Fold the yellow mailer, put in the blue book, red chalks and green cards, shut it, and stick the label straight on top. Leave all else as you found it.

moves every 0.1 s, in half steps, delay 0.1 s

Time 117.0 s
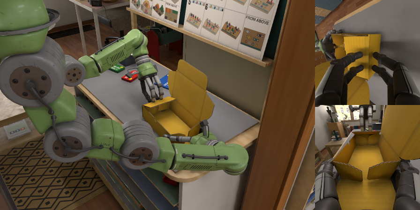C534 R522670451451527582586500551126t518421644i518574647m482572647r482418642e484621383 L494660496529580447462560570022t518519647i518481647m482483646r482519646e416618480

Rt500523506i500467506m500467505r500526507 L503522488509496505500i500501499
Rt500515505i500485504m500478504r500515505 L503526488519498512500m500497501
Rt500509503i500495502m500487503r500507503 L503526488530498519500m500499500
Rt500506502i500500501m500493502r500501501 L501526490536498521500i500502501
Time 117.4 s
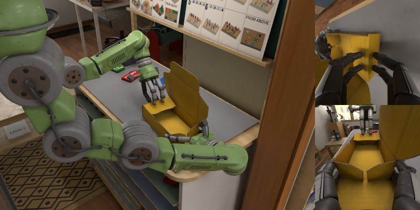C534 R522670451451527583586500551126t518424645i518567649m482566649r482424643e484622383 L495664494524587457457550576024t518519647i518480646m482479647r482519646e417619477

Rt500504502i500502499m500497501r500497499 L500522492538500521500
Rt500503501i500502499m500499500r500495497 L498522493538500521500m500502500
Rt500503501i500502499m500501500r500494497 L500518494538498521500
Rt500502501i500502499m500502499 L500516494538498519500i500504500m500503500
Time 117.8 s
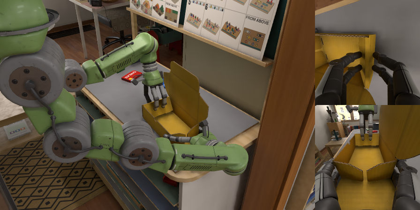C534 R522670451451527582586500551126t519422644i518570648m482568649r482419641e484622383 L496668493511597480452522585024t518519647i518480647m482480647r482519646e421619472

Rt500501501i500501500m500504499r500497499 L499512496535498516500
Rt500501501m500504499r500497499 L499510498527498514500
Ri500499501m500503499 L498506499516500509500
Rt500501500i500499500m500502499r500498499 L498504499507500504500
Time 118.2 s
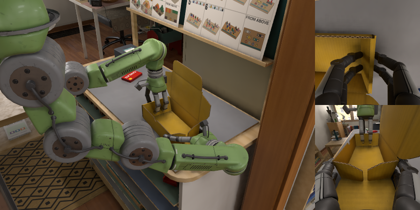C534 R522670451451527582586500551126t519421644i518573647m482572648r482415639e484622383 L496670493500600499451501587021t518519647i518482647m482482647r482520646e424619467

hold
Rr500499499
Lm500500499r500499500
Rt500503502i500496502m500498501r500502501 Li500500499
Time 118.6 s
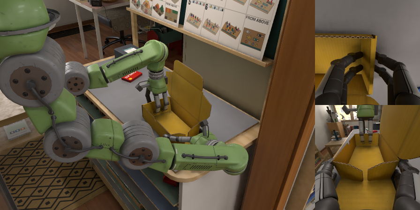C534 R522670451451528582586500551126t519421643i518573647m482573647r482414639e484622383 L496670493500600500451500587021t518519647i518482647m482482647r482520646e424619467

Rt500506502i500491503m500493502r500507503 Lt500494500i500501500m500501500r500495500
Rt500508503i500488504m500490503r500509504 L495500503m500499500r500500501
Rt500508503i500488504m500490503r500509504 Lt500496498i500506498m500506498r500494498
Rt500508503i500490503m500491502r500507503 L495502503t500489495i500520492m500519493r500483493
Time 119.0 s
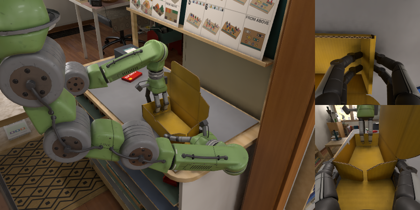C534 R522670451451527583586500551126t519423644i518567649m482567649r482422642e484622383 L496670493500600500451500587019t518516647i518482647m482482646r482518647e424619467

Rt500507503i500494502m500494502r500504502 L497500503t500482491i500530485m500529486r500472486
Rt500505502i500498501m500498501r500499500 L497498503t500481490i500528485m500526486r500472485
Rt500503502i500501500m500501500r500496499 Lt500484492i500520489m500518490r500476487
Rt500502501i500502499m500502499r500495497
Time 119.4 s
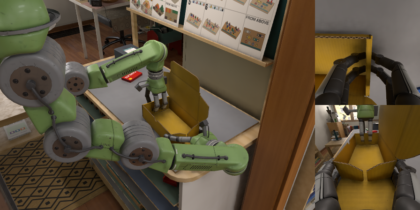C534 R522670451451527583586500551126t519422644i518568649m482568649r482421642e484622383 L495670494500600500450500587004t518511644i518492643m482492643r482511644e423620467

Rt500501501i500502499m500503499r500495498 L498498499
Rt500501500i500502499m500503499r500496498 L498500501
Rm500503499r500497498
Rt500500499r500498499
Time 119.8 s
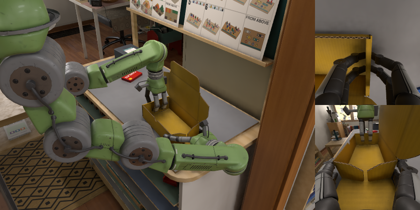C534 R522670451451527582586500551126t519422644i518571647m482571648r482415640e484622383 L495671494500600500450500587004t518511644i518492643m482492643r482511644e423620468

Rt500504503i500496500m500498500r500503502 L496498501
Rt500504503
Ri500498500m500498500r500503502
Rt500503501
hold
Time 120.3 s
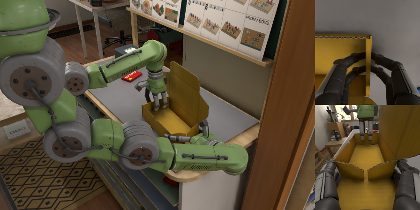C534 R522670451450527582586500551126t519423645i518569647m482570647r482418642e484622383 L495671494500600500450500587004t518511644i518492643m482492643r482511644e423620468

hold
Rt500502501
Rr500499500 L496498501
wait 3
L498502499t500489495i500515493m500512495r500483492
L498504499t500492496i500511495m500508497r500487494
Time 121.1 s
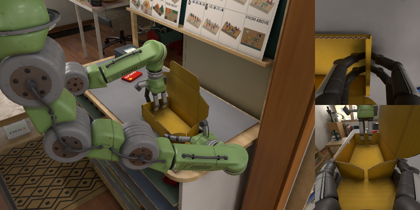C534 R522670451451528582586500551126t519423645i518569647m482570647r482417641e484622383 L495671494500600500450500587004t518511644i518491643m482492643r482511644e423620468

L498504499t500494497i500508497m500505498r500490496
L498506499t500496498i500506498m500503499r500492497
L498508499t500497499i500505499m500502500r500493498
L496510499t500498499i500504499m500501500r500494498
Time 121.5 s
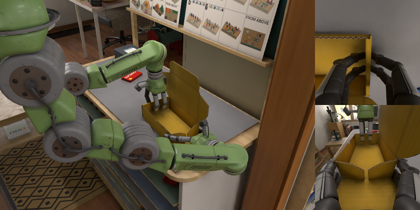C534 R522670451451528582586500551126t519423646i518569647m482570647r482417641e484622383 L495671494500600500450500587005t518511644i518491644m482491643r482512644e423620468

Li500503499r500495498
Lt500498499m500501499
Lt500499500i500502499r500496499
Lm500501500r500497499
L498508499m500500501
hold
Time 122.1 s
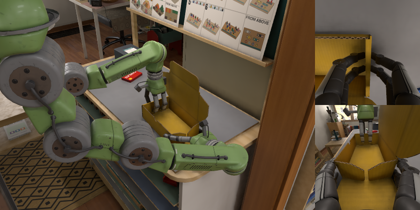C534 R522670451451528582586500551126t519424646i518569647m482570647r482417641e484622383 L495672494500600500450500587007t518512644i518490644m482490644r482512644e423620468

Rt500501500i500499500m500499500 Lt500497499i500504499m500503499r500495499
Lt500493497i500511496m500511495r500488496
Rt500499500i500501500m500501500r500499500 Lt500491496i500514494m500513494r500486494
Rt500498499i500502500m500502500r500498499 Li500514494r500486494
Rt500498499i500503500m500503500r500498498
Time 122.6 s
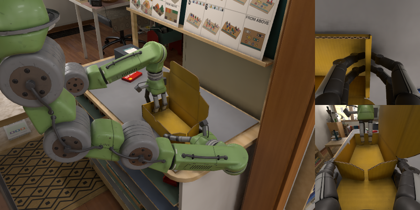C534 R522670451451528582586500551126t519422645i518571647m482571647r482416641e484622383 L495672494500600500450500587005t518511644i518490644m482491644r482511644e423620468

Rt500498498i500502500m500503499r500497497
Rt500497498i500503500m500503499
Rr500499499
Rr500501501
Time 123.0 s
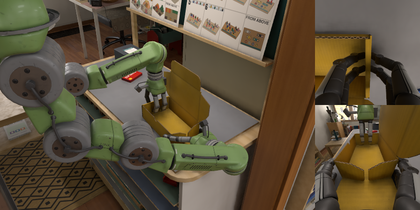C534 R522670451451528583586500551126t519419643i518575647m482575646r482414639e484622383 L495672494500600500450500587005t518511644i518490644m482491644r482511644e423620468

Rt500501500i500504497m500504498r500503503
Rt500501501i500504497m500504498r500505504
Rt500501501r500506504
Rm500502499
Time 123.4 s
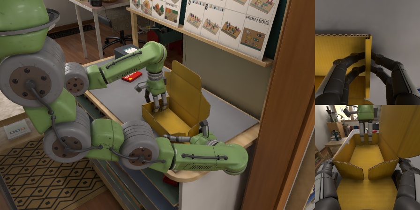C534 R522670451451528583586500551126t519419643i518578644m482578644r482418642e484622383 L495672494500600500450500587005t518511644i518490643m482491644r482511644e423620468

Rt500501500 L496504499504500501500
Ri500501500 L497506497507500504500
L499508498509500505500
L498508499509500505500
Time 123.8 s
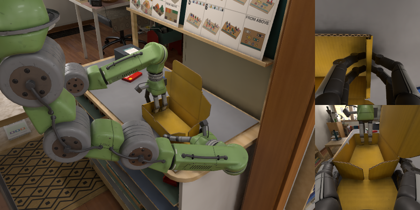C534 R522670451451528583586500551126t519420643i518580644m482579644r482420644e484622383 L495672494498600504450495587004t518511644i518491643m482491644r482511644e424620467

L496510499507500504500
L496510499507502506500
L496512499508502507500
L496512499509500505500
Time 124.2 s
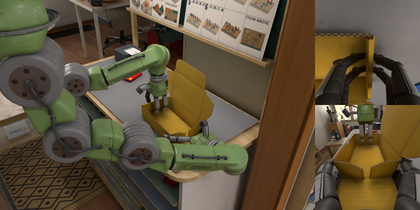C534 R522670451451528583586500551126t519420643i518580644m482579644r482420644e484622383 L495672494494599510451489586004t519511644i518491643m482491643r482511644e425620466

L496514499509500505500
L496514499507500506500i500512496
hold
L496514501501500502500
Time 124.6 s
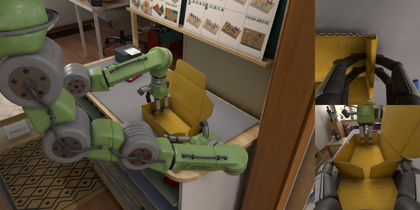C534 R522670451451528583586500551126t519420643i518580644m482579644r482420644e484622383 L495672494491599515451483585004t519511644i518491643m482492643r482512644e427620465

hold
hold
L496514501
hold
Ri500499500
hold
Lt500490496i500510497m500510496r500485494
hold
R499500502
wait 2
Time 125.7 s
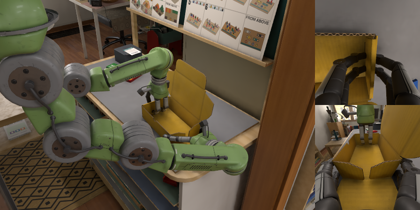C534 R522670451451528583586500551126t519420643i518579643m482579644r482420644e484622383 L495672494491598515451483585004t519511644i518491643m482492643r482512644e427620464

hold
Rt500505503i500496503m500494503r500507503
hold
Rt500499500i500499500
Rt500502501i500493503m500496502
R499500504t500510503i500482506m500487504r500514504
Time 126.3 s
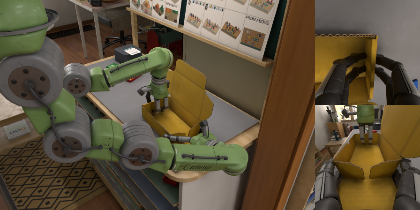C534 R522670451451527583586500551126t519421644i518579644m482573647r482424645e484622383 L495672494491598515451483585004t519511644i518491643m482492643r482512644e427620464

Rt500517505i500473507m500477505r500524506
Rt500517505i500474507m500475505r500527507
Ri500484504m500477504r500528506
Rt500509503i500492503m500485504r500519506
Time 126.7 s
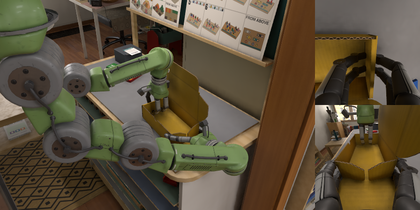C534 R522670451451527583586500551126t519427646i518570648m482569648r482427646e484622383 L495672494491598515451482585004t519511644i518491643m482492643r482512644e427620464

Rt500505502i500496502m500490503r500514505
Rt500503501i500499500m500493502r500510503
Rt500502501i500501500m500495502r500508503 L496516501501500502500
Rt500501500i500501499m500496501r500507502 L496516501503500503500
Ri500502499m500497501r500506502 L496516499505502504500
R501500504m500494502r500507503 L496518499
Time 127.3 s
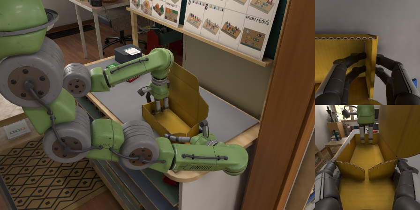C534 R522670451451527582586500551126t519425645i518572647m482570648r482426646e485621383 L495672494490598518451480585004t519511644i518491643m482492643r482512644e427619464

Rt500501500i500497501m500497501r500505502 L496518501503500503500
Rt500499500i500498501m500498500r500504502 L496518501503500503500t500491496i500513495m500511495r500484493
Rm500499500 L496520501505500504500
Rt500502501i500498501m500497501r500507502
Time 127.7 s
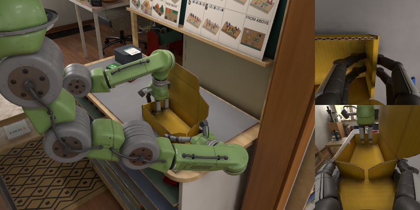C534 R522670451451528582586500551126t519424645i518571647m482570648r482425646e485621383 L495673494489597521452476584004t519512644i518492642m482492642r482512644e428619463

Rt500505502i500495502m500494502r500511504
Rt500506502i500492502m500491503r500513504
Rr500513504
Ri500495501m500493502r500510503
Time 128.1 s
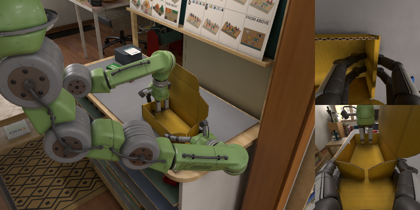C534 R522670451451528582586500551126t519425645i518570648m482570648r482426646e485621383 L495673494488597521452476584004t519512644i518492642m482492642r482512644e428619463

Rt500502501i500498501m500495502r500508503
Rt500501500i500500501m500497501r500506502
Rt499500500i500501500m500498501r500505502
Rm500499500r500504502
Rt500500501r500502501 Lt500494498i500507498m500506498r500489496
Rt501501500m500499500r500501500 Lt500497499i500504500m500502500r500493498
Rt501500500i500501500m500501500r500499500 Lt500498500i500501501m500500501r500495499
Rt500499500m500502500r500499500 Lt500499499i500499501m500498501r500497499
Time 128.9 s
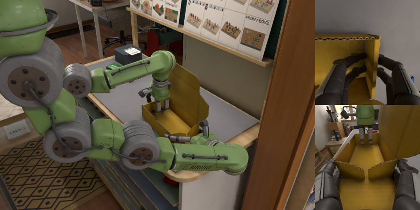C534 R522670451451528582586500551126t519424645i518571647m482570648r482424645e485621383 L495673494488597521452476584005t519513645i518492642m482492642r482513644e428620463

Ri500501500 Lt499500500i500499501m500497501r500498499
Rr500501500 Lt500501500i500499501r500499500
Rm500499500 Li500498501m500498501r500500501
Rt500502501 Lt500501500m500497501
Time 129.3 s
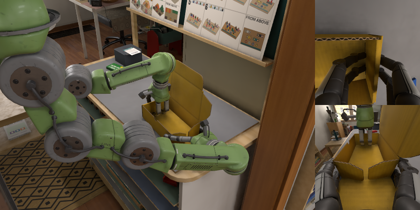C534 R522670451451527583586500551126t518421645i518574646m482571648r482422645e484621383 L495674494488597521452476584009t518514645i518490643m482489643r482514645e428620463

Rr500502501 Li500497502m500496502
Rt500502501i500498501 Lr500501500
Lt500501501
Rt500502501i500497501 L496504501
Rt500502501
hold
Rt500503501i500497501r500502501 L498498501
Ri500496501
Lt500498500i500500501m500499501r500498500
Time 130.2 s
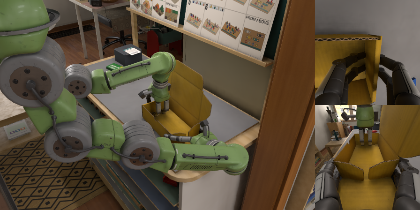C534 R522670451451527582586500551126t518422645i518573646m482571648r482423645e484621383 L495674494488597521452476584011t518515646i518488645m482488645r482515645e428620463

hold
Ri500497502r500502501
Lt500499499i500501500m500501500r500498499
Rt501502501
R496498501 L496504501t500499500r500498500
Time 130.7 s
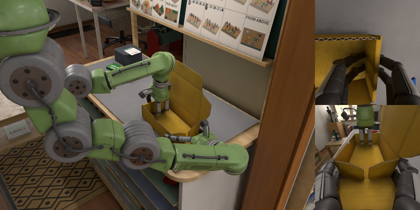C534 R522670451451527583586500551126t519423645i518574647m482571648r482423645e484621383 L495674494488597521452476584009t518513645i518488645m482488645r482514645e428620463

L494508500i500501500
R496498501t500502501
R496498501r500502500 Lm500499501
Ri500496501 Li500499501r500497499
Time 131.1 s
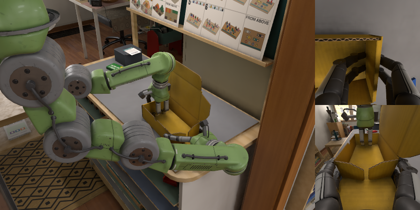C534 R522670451451527583586500551126t519423645i518573647m482571648r482424645e484622383 L495674494488597521452476584008t518513646i518490644m482489644r482514646e427620463

hold
Ri500496501 Lt500498499
hold
Rt499501500
Lt500499500
Rr500500501
Rt500500501
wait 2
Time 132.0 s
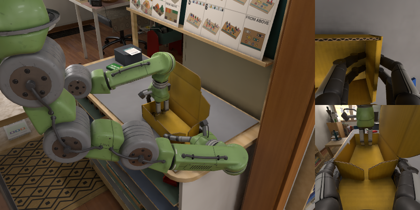C534 R522670451451527583586500551126t518422645i518572647m482571647r482423645e484622383 L495674494488597521452476584008t518513646i518489644m482489645r482514646e427620463

Ri500498501
Rt500502500
Rr500500499
R495498503501502498500 Lm500498501
hold
Lt500498499
hold
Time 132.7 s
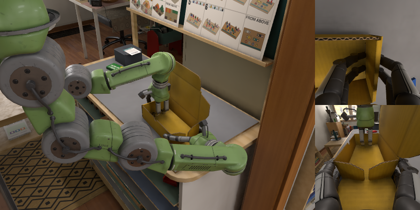C534 R522670451452527583586500550126t518423645i518573647m482571647r482423645e483622383 L495674494488597521452476584008t518513646i518489644m482489645r482514646e427620463

L498500501500500500500
Rt501501501r500500501
hold
Lm500499501
Rr500501501
Rr500501500 L498498501
hold
Rr500501500
L498500499
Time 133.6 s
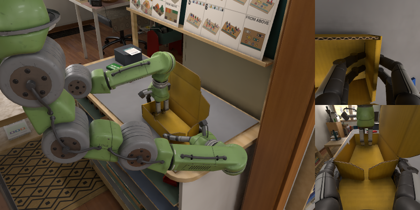C534 R522670451451527583586500551126t519422645i518573647m482571647r482423645e483622383 L495674494488597521452476584008t518513646i518489645m482489645r482513646e427620463

Lt500499500r500499499
Rt499502500 Lt500499500r500499500
Lt500501500i500499500m500499500r500501500
Ri500497502r500502501 Lt500502500i500498500m500498500r500502500
Rt500502501 Lt500503500i500497500m500497500r500502500
Lt500503500i500496501m500496501r500503500
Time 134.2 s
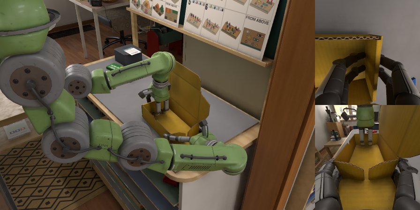C534 R522670451452527583586500550126t518423645i518574647m482571647r482423645e483622383 L495674494488597521452476584011t518515646i518488645m482488645r482515646e427620463

Li500496501m500496501r500502500
Li500496501m500495501
Ri500495501 Li500496501
Rt500501500 Li500496501m500495501
L496500499498500499500i500496501
L494498500493500496500i500496501
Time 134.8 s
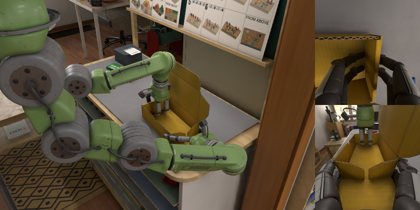C534 R522670451452527583586500550126t518423645i518572647m482571647r482423645e483622383 L495674494488597521452476584016t518517646i518486645m482485645r482517646e427620463

Rt500500501 L493494502488500492500i500496501
L495488503484498491500
L497484503484498491500i500499500
L495484503486498492500t500501500r500501500
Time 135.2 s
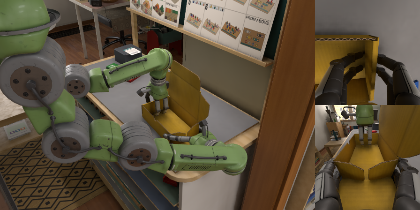C534 R522670451451528583586500551126t518422645i518572647m482571647r482423645e483622383 L495672494493599512450486586019t518517646i518482646m482482646r482517646e425620465

Ri500498501 L495484503486500492500i500500501
L495482503486500492500t500501501m500500501r500501501
Rt501502501 L498486501487500494500i500499501
R498498499500500500500 L498492501t500501500r500501500
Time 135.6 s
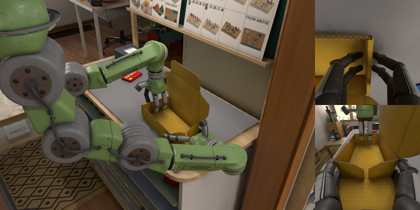C534 R522670451451527583586500551126t518422645i518572647m482571647r482423645e483622383 L494669494499600502449498586021t518518647i518482647m482481646r482518647e423619467

hold
Lm500499500
Rt500502500
Ri500498501 L498494499
L498486501
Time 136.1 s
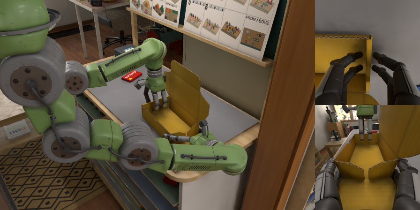C534 R522670451451527583586500551126t519423645i518573647m482571647r482424645e483622383 L494669494500600500449500586022t518519646i518481647m482481647r482519646e423619468

Rt499501500 L498476501
L496466501
L498458501
Rr500502500 L498456499
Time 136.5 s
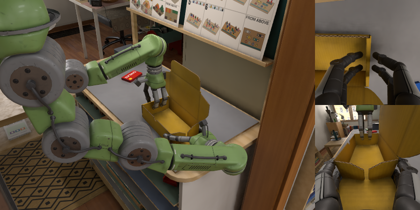C534 R522670451451527583586500551126t518423645i518573647m482571647r482424645e483622383 L494663494500600500449500586022t518519646i518481647m482481647r482519646e423616468

Rt500501501 L502462492
Ri500497501 L508478479
L512494474
Rt500501501r500501501 L507504483
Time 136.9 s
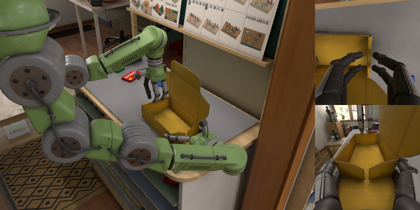C534 R522670451451527583586500551126t518423645i518573647m482571647r482424645e483622383 L496657492500600500450500586022t518519646i518481647m482481647r482519646e425613467

L502510494
Rt500501500 L498512499499500498500
L498510501
L496512501r500500501
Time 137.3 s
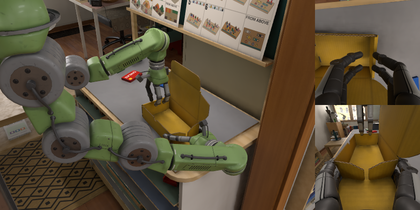C534 R522670451451527583586500551126t518423645i518573647m482571647r482424645e483622383 L497658491501600500449500586022t518519646i518481647m482481647r482519646e425613467

L496514499
hold
Rt501500501 Lr500501502
Rr500501501 Lt500500501
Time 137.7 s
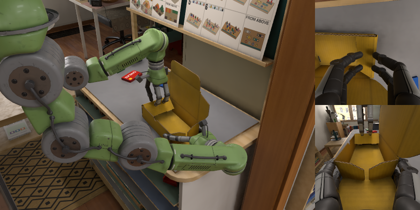C534 R522670451451527583586500551126t518423645i518573647m482572647r482424645e483622383 L497659491501600501449500586022t518519646i518481647m482481647r482518645e425614467

Lr500501503
Rt500501500 Lr500502503
Rr500501500
hold
